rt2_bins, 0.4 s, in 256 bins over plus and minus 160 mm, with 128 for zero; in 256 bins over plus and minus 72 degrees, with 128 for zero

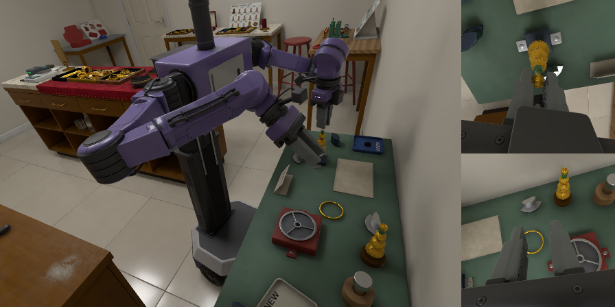R 517 -202 217, 72 7 -68, 10 -99 0, 28. L 456 48 159, 0 0 -100, -20 -98 0, 16. Base. Camera 662 -667 578, -53 61 -58, 81 58 -13

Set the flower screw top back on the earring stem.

0 128 128 128 128 128 128 178 128 128 121 128 128 128 222 128 128 128
